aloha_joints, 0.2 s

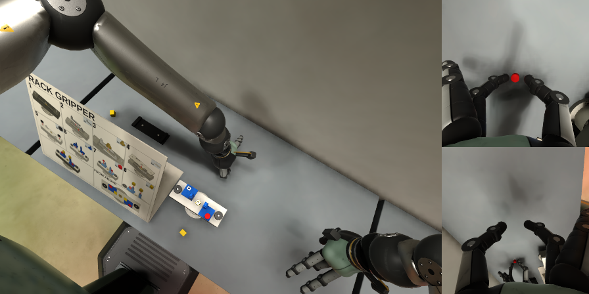R joints 116 77 -125 119 -79 0 -34, 402 -418 1003, -1 0 -100, -96 27 1, 30, tips 0 -25 145, 23 103 129, 0 23 147, -23 103 129. L joints 95 -4 -130 87 -36 -4 -161, 517 -103 875, 17 -25 -95, -94 -32 -9, 25, tips 0 25 144, 23 -98 134, 0 -18 145, -23 -100 132. Torso joints 827. Base. Camera 274 -121 1582, 37 10 -93, 51 -85 11
[1.652, -0.062, -2.271, 1.511, -0.622, -0.065, -2.809, 0.20, 0.000, 0.025, 0.144, 0.023, -0.098, 0.134, 0.000, -0.018, 0.145, -0.023, -0.100, 0.132, 2.016, 1.351, -2.175, 2.077, -1.381, 0.004, -0.600, 0.24, 0.000, -0.025, 0.145, 0.023, 0.103, 0.129, 0.000, 0.023, 0.147, -0.023, 0.103, 0.129, 0.827, 0.000, 0.000, 0.000]

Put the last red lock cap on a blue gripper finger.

[1.646, -0.241, -2.293, 1.269, -0.817, 0.201, -2.811, 0.23, 0.000, 0.023, 0.145, 0.023, -0.100, 0.131, 0.000, -0.022, 0.146, -0.023, -0.103, 0.129, 2.017, 1.350, -2.174, 2.078, -1.381, 0.004, -0.599, 0.24, 0.000, -0.025, 0.145, 0.023, 0.103, 0.129, 0.000, 0.023, 0.147, -0.023, 0.103, 0.129, 0.827, 0.000, 0.000, 0.000]
